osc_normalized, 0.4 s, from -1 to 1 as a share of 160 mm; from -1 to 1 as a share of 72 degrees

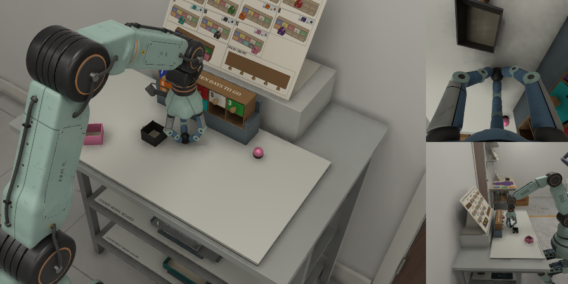R 455 38 835, 1 0 -100, 97 -24 1, 20, tips 0 -17 146, 15 9 147, -16 10 146. Base. Camera -250 -589 1732, 57 43 -70, 63 -78 3

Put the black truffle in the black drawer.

[-0.037, 0.056, 0.210, 0.000, 0.000, -0.030, 0.94, 0.000, 0.000, 0.000, 0.000, 0.000, 0.000, 0.000, 0.000, 0.000, 0.000, 0.000, 0.000]
